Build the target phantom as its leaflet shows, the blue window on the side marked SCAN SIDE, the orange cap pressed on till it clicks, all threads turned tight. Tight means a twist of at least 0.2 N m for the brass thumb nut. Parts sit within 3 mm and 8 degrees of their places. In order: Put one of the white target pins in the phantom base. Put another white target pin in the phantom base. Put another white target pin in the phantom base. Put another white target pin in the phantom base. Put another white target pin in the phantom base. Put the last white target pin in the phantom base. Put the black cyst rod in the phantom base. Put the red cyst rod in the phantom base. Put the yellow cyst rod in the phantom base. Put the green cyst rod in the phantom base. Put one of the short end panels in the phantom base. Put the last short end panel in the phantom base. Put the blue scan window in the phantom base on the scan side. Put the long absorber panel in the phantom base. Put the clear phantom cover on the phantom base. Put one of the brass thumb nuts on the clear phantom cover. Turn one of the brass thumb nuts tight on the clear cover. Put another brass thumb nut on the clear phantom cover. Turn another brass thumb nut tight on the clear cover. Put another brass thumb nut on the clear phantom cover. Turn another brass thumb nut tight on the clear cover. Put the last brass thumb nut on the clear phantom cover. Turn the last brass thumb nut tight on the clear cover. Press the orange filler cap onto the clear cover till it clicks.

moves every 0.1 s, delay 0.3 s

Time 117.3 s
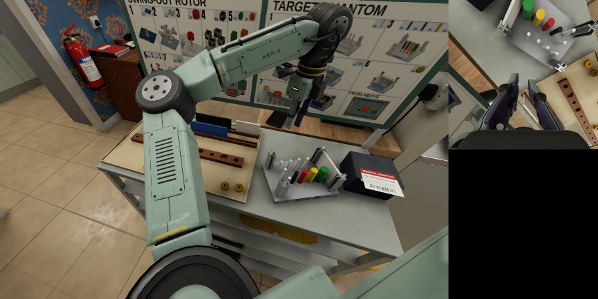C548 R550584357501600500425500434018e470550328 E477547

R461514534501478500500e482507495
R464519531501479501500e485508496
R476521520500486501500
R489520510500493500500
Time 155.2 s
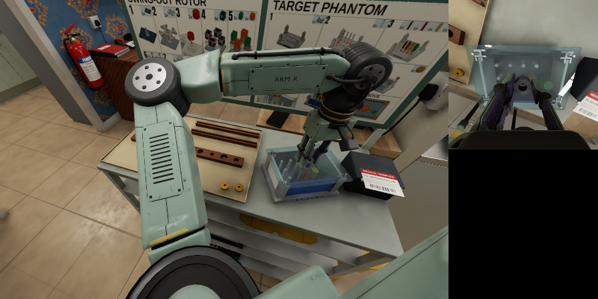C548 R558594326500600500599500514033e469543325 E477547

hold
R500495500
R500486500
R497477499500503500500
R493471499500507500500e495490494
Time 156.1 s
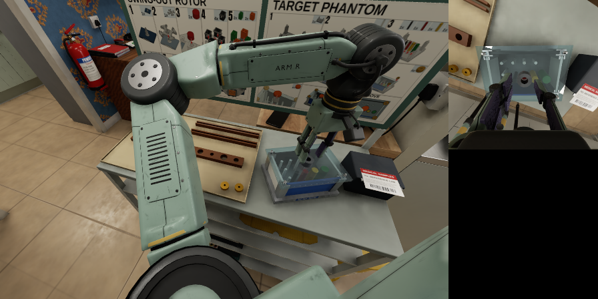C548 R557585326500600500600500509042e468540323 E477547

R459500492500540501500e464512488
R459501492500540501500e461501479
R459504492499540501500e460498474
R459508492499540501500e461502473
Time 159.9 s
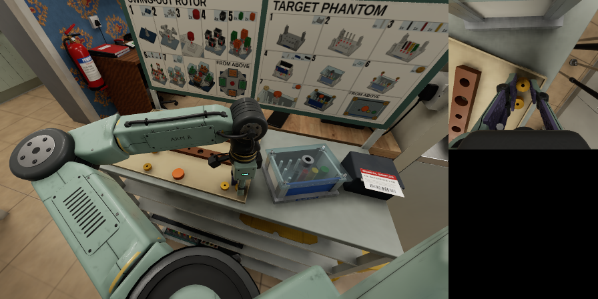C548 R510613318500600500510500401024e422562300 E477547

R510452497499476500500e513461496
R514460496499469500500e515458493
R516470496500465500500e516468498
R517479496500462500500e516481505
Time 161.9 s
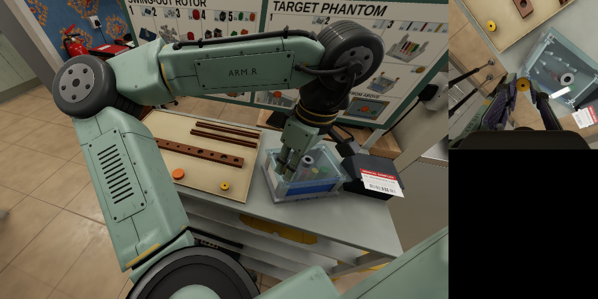C548 R538584310500600500573500568024e450539314 E477547

Re501503502
R500501500
hold
R500500500
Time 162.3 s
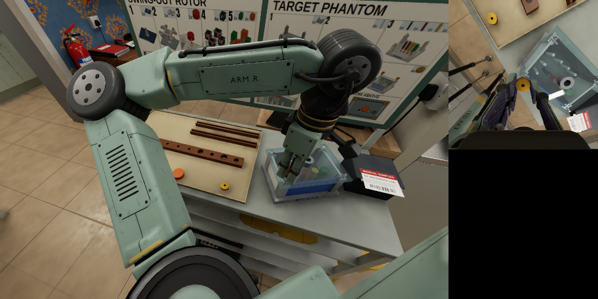C548 R539586310500600500570500571024e450542316 E477547

hold
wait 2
R500506500
R500512500
R500514500
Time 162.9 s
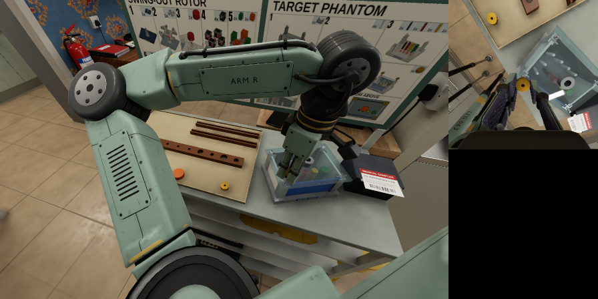C548 R539586310500600500570500571024e450542317 E477547

R500512500
R499510500
R500508500
R500504500
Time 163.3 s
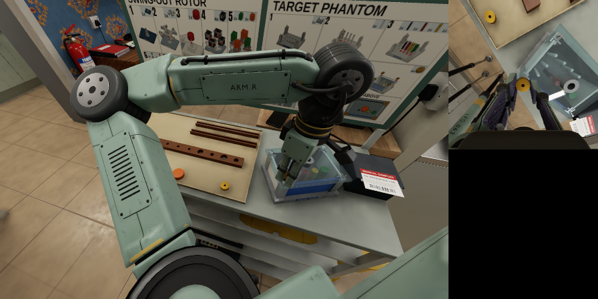C548 R539590310500600500570500571024e450544317 E477547

hold
hold
R500502500500522500500
R500502500500545500500
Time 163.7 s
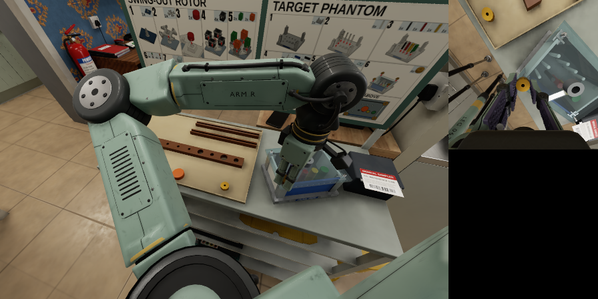C548 R539593310500600500570500571024e450545318 E477547

R499502500500555500500e505520510
R499502500500555500500e502507503
R499502500500557500500e500501500
R499502500500556500500e500501500
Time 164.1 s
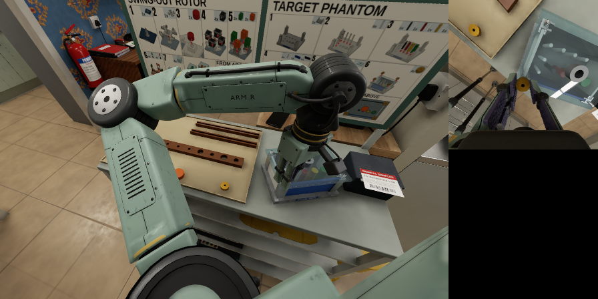C548 R539593310500600500596500528024e451552321 E477547

R499502500500556500500e500501500
R499502500500556500500e501501500
R499502500500555500500e501501500
R499502500500555500500e501501500
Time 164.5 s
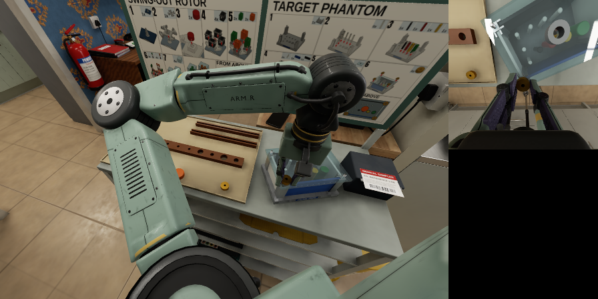C548 R539593310500600500590500457024e451552321 E477547

R499502500500556500500e499500499
R499502500500557500500e499499499
R499502500500556500500e500501500
R499502500500556500500e500501500
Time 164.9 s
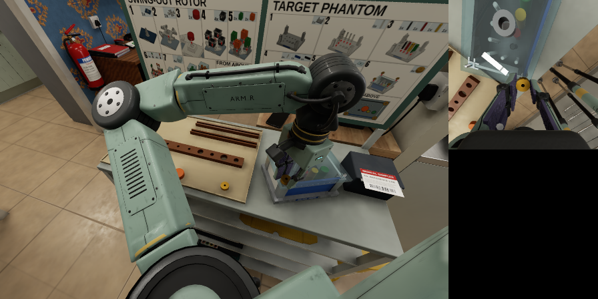C548 R539593310500600500532500405024e451552321 E477547

R500502500500556500500e500500500
R500502500500555500500e501504502
R500502500500556500500e500503501
R500502500500556500500e499499499
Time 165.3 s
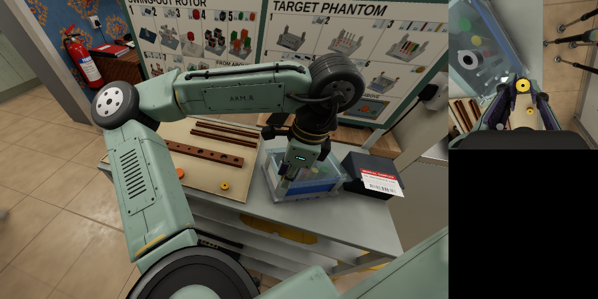C548 R539593310500600500444500417024e451552321 E477547

R500502500500555500500e500502501
R500502500500555500500e500501500
R500502500500556500500e499499499
R500502500500556500500e500502501
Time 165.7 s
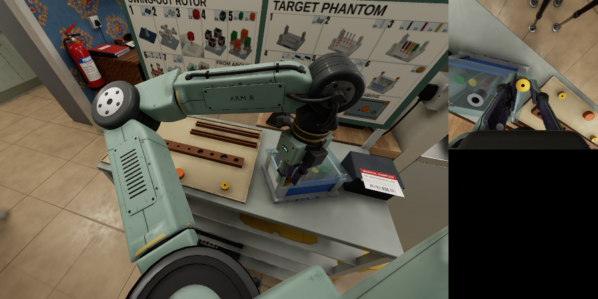C548 R539593310500600500401500483024e451552322 E477547

R500502500500555500500e500500500
R500502500500556500500e499497498
R500502500500557500500e500503501
R500502500500552500500e504514507
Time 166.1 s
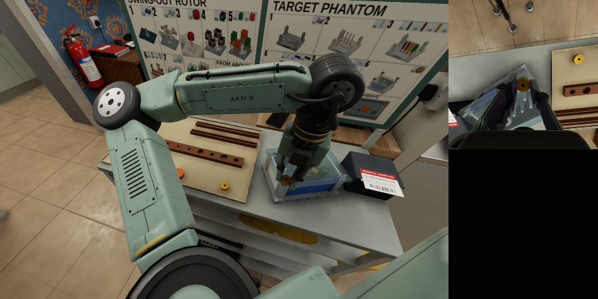C548 R539593310500600500420500560024e451552322 E477547

R500502500500533500500
R500502500500513500500
hold
hold
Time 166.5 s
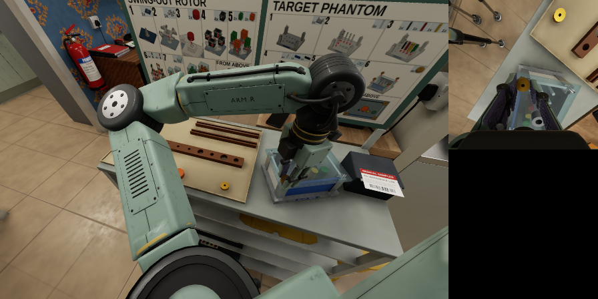C548 R539593310500600500476500597024e453555323 E477547

R499502500500500500510
R499501500500496500500
R499501500500477500500e495487493
R500499500500456500500
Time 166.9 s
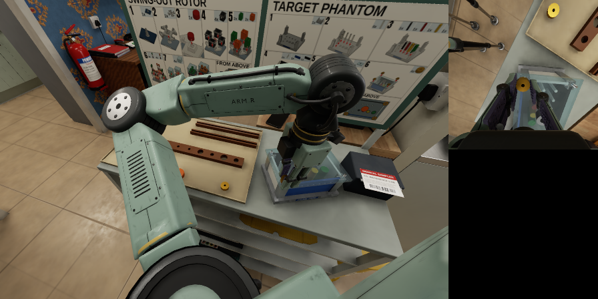C548 R539593310500600500479500598025e453556323 E477547

R500499499500447500500e492470484
R499500500500444500500
R499500500500445500500e495484490
R500499500500445500500e498495497
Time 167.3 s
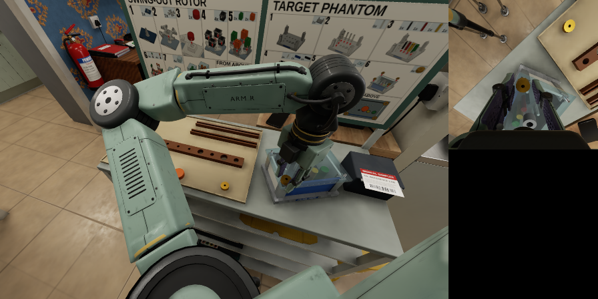C548 R539593310500600500432500573034e450548319 E477547

R500500500500445500500e500499499
R500500500500443500500e500500500
R500500500500443500500e500503502
R501500500500444500500e501504503
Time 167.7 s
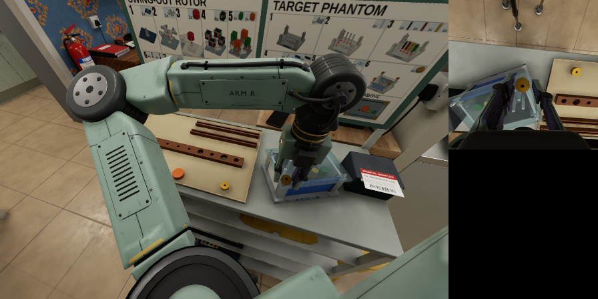C548 R538593310500600500400500501034e449543316 E477547

R501500499500445500500e500498499
R500500499500444500500e500497498
R500500500500444500500e500500500
R500500500500444500500e500501501
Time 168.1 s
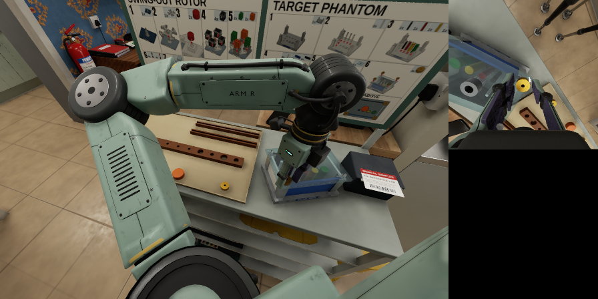C548 R539593310500600500432500427034e449543316 E477547

R500500500500445500500e501500500
R500500500500444500500e501503502
R500500500500445500500e500504502
R501500500500445500500e501497499
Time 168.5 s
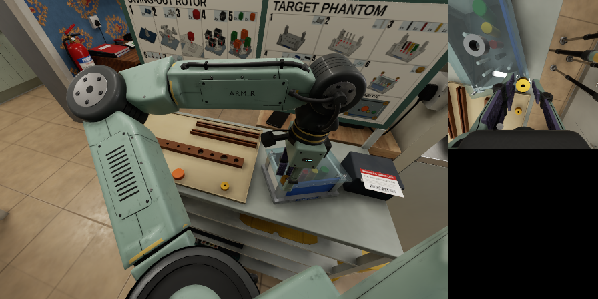C548 R539593310500600500498500400034e449543316 E477547

R501500500500444500500e501497499
R500499500500443500500e501500500
R500500501500445500500e500501500
R500500501500444500500e500500500
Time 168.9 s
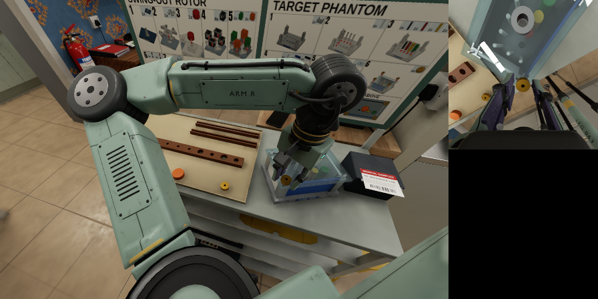C548 R539593310500600500579500439034e449543316 E477547

R500500500500445500500e501503502
R500500500500443500500e500498499
R500500500500445500500e499496497
R500500500500447500481
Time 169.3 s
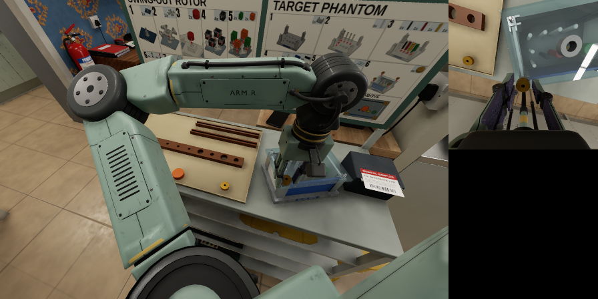C548 R539593310500600500599500516034e450543317 E477547

R500500500500466500500
R499500501500492500500
R500501500500522500500
R500501500500544500500
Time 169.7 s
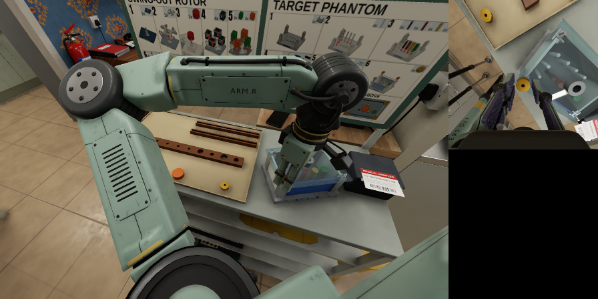C548 R539593310500600500568500574030e449540315 E477547

R500501500500554500500
R500501500500558500500e507529516
R500501500500557500500e504516509
R500501500500556500500e501506503
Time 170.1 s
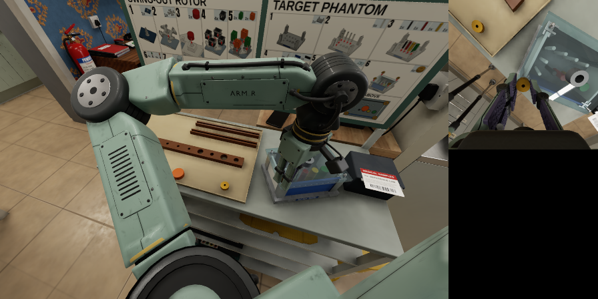C548 R539593310500600500594500533025e451548319 E477547

R500501500500556500500e500503501
R500501500499557500500e500501500
R500501499500557500500e501500500
R500501499500557500500e500500500
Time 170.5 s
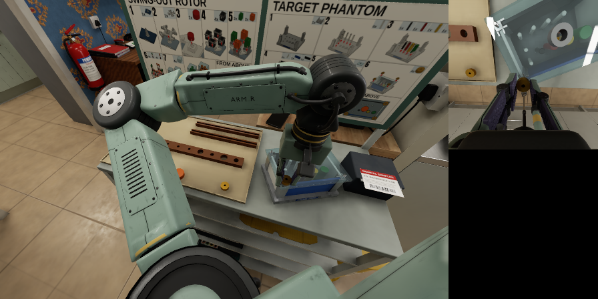C548 R539593310500600500588500453024e452552322 E477547

R500501499500556500500e499501500
R500501499500557500500e499496498
R499501500500557500500e499500499
R499501500500557500500e500502500
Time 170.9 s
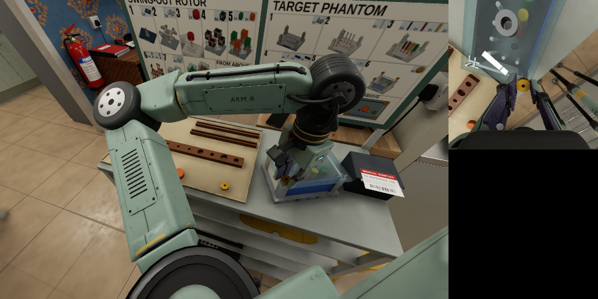C548 R539593310500600500525500403024e452552322 E477547

R499501500500556501500e499498499
R499501500500556501500e501501501
R499501500500556500500e501503501
R499501500500557500500e500499499
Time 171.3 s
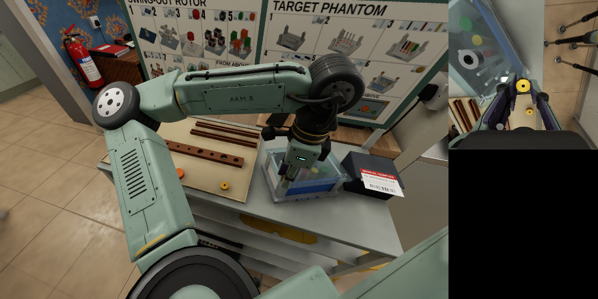C548 R539593310500600500453500412024e451552321 E477547

R499501500500557500500e500501500
R499501500500556501500e501501501
R499501500500556501500e500497499
R499501500500556500500e499497498
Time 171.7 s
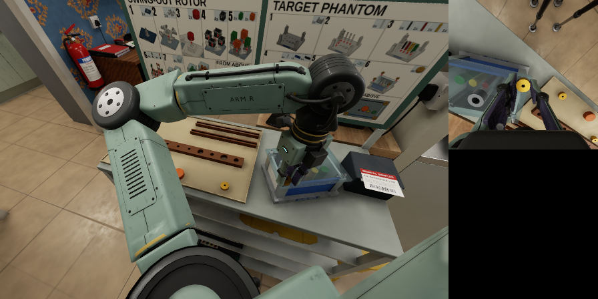C548 R539593310500600500403500475024e451552321 E477547

R499501501500557500500e501503501
R499501501500557500500e500501500
R500501501500556500500e503508504
R500501501500552500500
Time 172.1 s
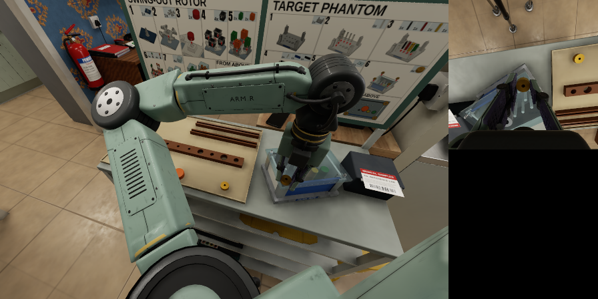C548 R539593310500600500416500555024e451552321 E477547

R500501501500533500500e506517508
R500501501500513500500
hold
hold
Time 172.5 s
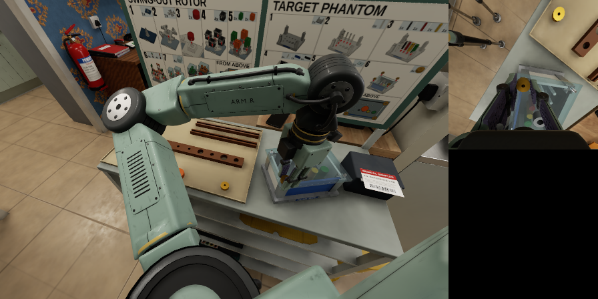C548 R539593310500600500480500598024e453558324 E477547

R500500501500500500510
R500500501500496500500
R500500500500477500500e496487494
R499499499500456500500
R499499499500445500500e490468483
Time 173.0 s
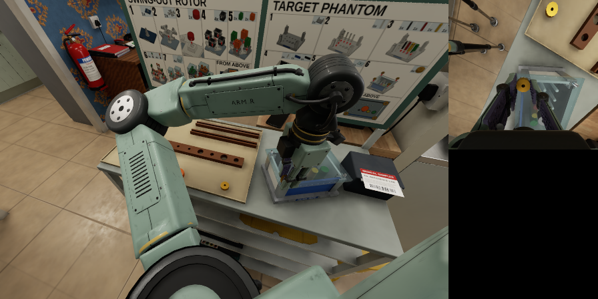C548 R539593310500600500482500598027e453558324 E477547

R500500500500444500500
R500500500500445500500e496478488
R500500500500444500500e498490494
R500500500500444500500e499497498
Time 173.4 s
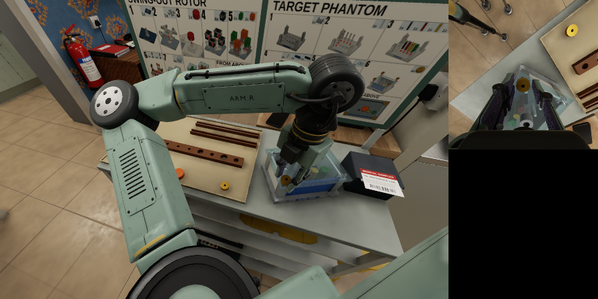C548 R539593310500600500427500568035e450546318 E477547

R500500500500445500500e500503501
R500500500500444500500e500498499
R500500500500444500500e500496498
R500500499500444500500e500500500
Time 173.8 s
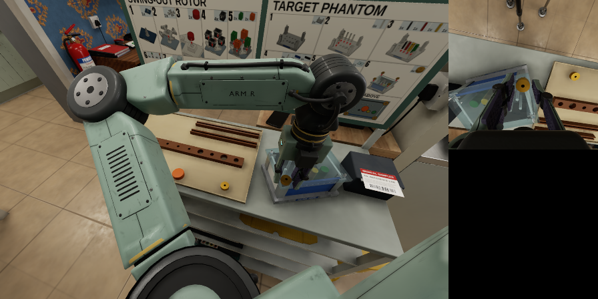C548 R539593310500600500400500492035e449544317 E477547

R500500499500444500500e501504502
R500500500500444500500e501501501
R500500500500444500500e501501501
R500500500500444500500e501503502
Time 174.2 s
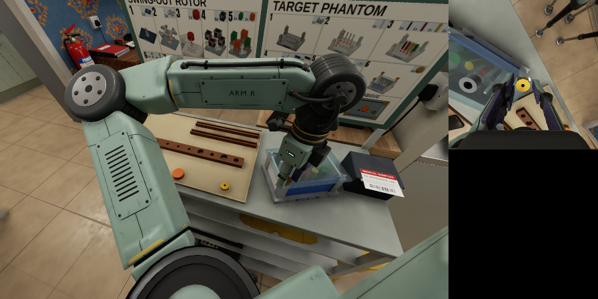C548 R539593310500600500431500428035e449543316 E477547

R501500500500444500500e501498499
R501500500500445500500e500495498
R500500500500444500500e500500500
R500500501500443500500e500504502
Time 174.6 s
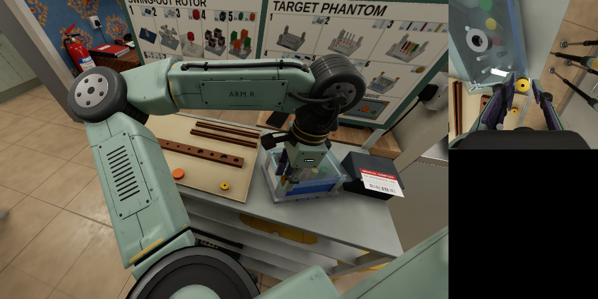C548 R539593310500600500517500401035e449543316 E477547

R500500501500443500500e501502501
R500500500500443500500e500500500
R500500500500444500500e500503502
R500500500500444500500e500498499
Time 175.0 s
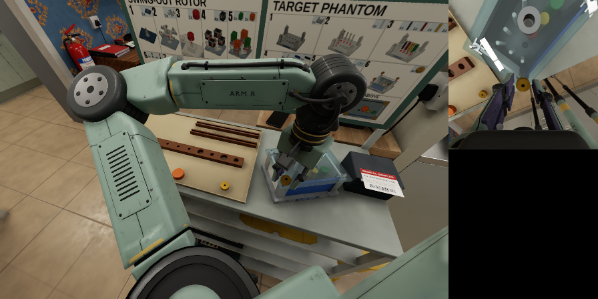C548 R539593310500600500577500437035e449543317 E477547

R500500500500444500500e500496498
R500500500500444500500e500501500
R500500500500447500481e499496497
R500501501500466500500
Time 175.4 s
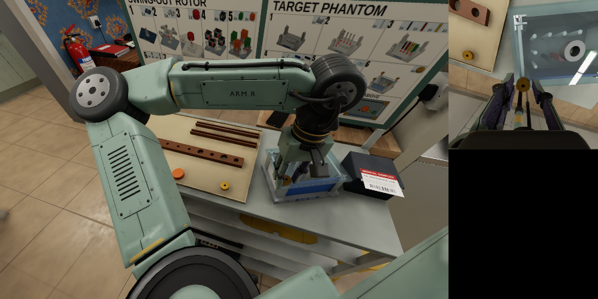C548 R539593310500600500597500524035e449543316 E477547

R500501500500491500500
R500501500500521500500
R500500500500545500500
R500500500500555500500
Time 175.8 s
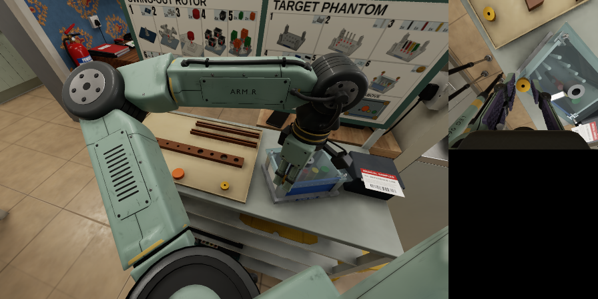C548 R539593310500600500567500575027e449541315 E477547

R500500499500557500500e504520511
R500500499500556500500e502507504
R500500499500556500500e500502501
R500500499499556500500e500501500
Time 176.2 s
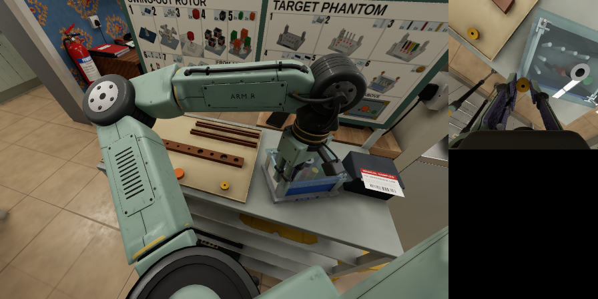C548 R539593310500600500598500522024e451551321 E477547

R500500499499556500500e500500500
R499500499500557500500e500501500
R499500499500555500500e499501500
R499500500500557500500e498500499
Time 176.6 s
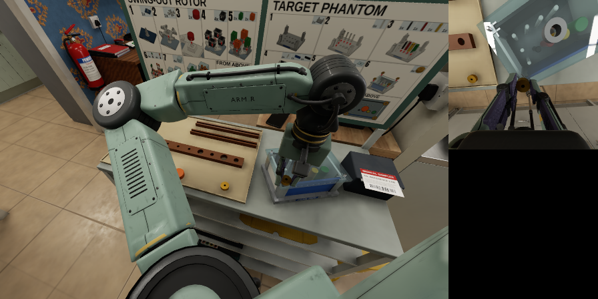C548 R539593310500600500582500442024e452552321 E477547

R499500500500557500500e499499499
R499500500500557500500e500501500
R499500500500556501500e500501501
R499500500500556501500e500499500
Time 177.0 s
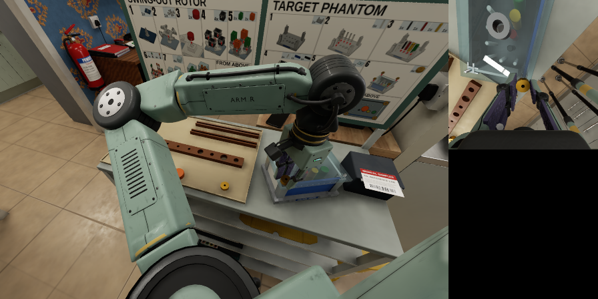C548 R539593310500600500513500401024e451552321 E477547

R499500500500556500500e498495497
R499500500500557500500e500501500
R499500501500556500500e501503501
R499500501500556500500e499497498
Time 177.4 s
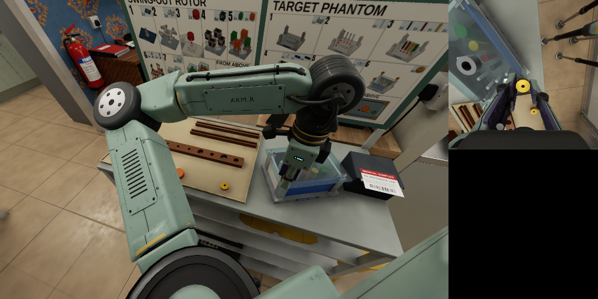C548 R539593310500600500435500424024e451552321 E477547

R499500501500556500500e499499499
R500500501500556500500e501502501
R500500501500557500500e500498499
R500500501500556500500e501501501
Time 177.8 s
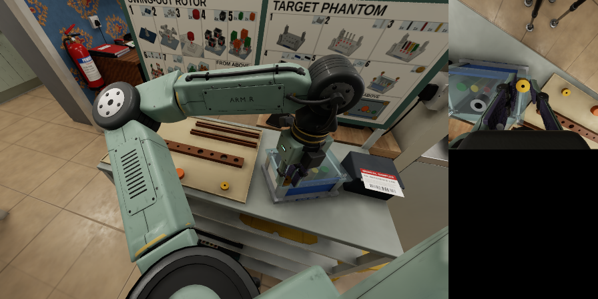C548 R539593310500600500400500496024e451552321 E477547

R500500501500555500500e501503502
R500500501500556500500e504512506
R500500501500553500500
R500500500500533500500
